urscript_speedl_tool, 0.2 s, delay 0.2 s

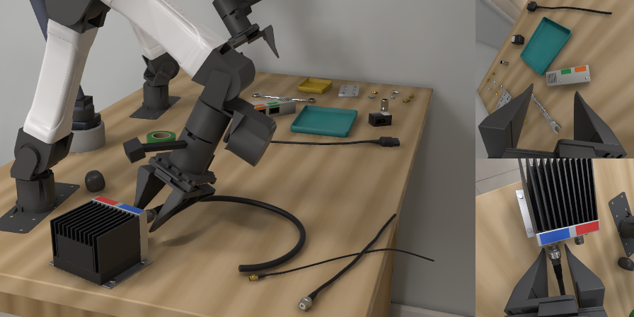R -131 460 940, -43 90 -3, -78 -36 52, 35. L 64 389 1652, 52 79 -33, -86 48 -19, 75. Camera 510, 1 36 93, 100 -1 0

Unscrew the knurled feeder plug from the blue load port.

speedl(in_tool([0.012, -0.006, 0.017, 0.69, 0.02, 0.21]), a=5) # right
rq_move(133) # right
speedl(in_tool([0.000, 0.000, 0.000, 0.00, 0.00, 0.00]), a=5) # left
rq_move(0) # left
